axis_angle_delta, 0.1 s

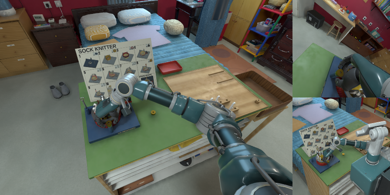R 519 4 97, 0 -1 -100, 13 99 -1, 32, tips 15 23 124, 24 70 125, 6 71 125, -10 41 61, -22 40 55. Base. Head -20 47. Camera 129 -31 648, 64 -23 -73, -34 -94 0

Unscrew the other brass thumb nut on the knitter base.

position: 0.0 0.2 0.1; rotation: 0.04 -0.01 -1.00 27.5; gripper: 3.1; thumb: 0.0 0.1 0.0; index: 0.0 0.0 0.0; middle: 0.1 -0.1 0.1; ring: 0.0 0.0 0.1; little: 0.0 0.0 0.2
base: 0.0 0.0 0.0
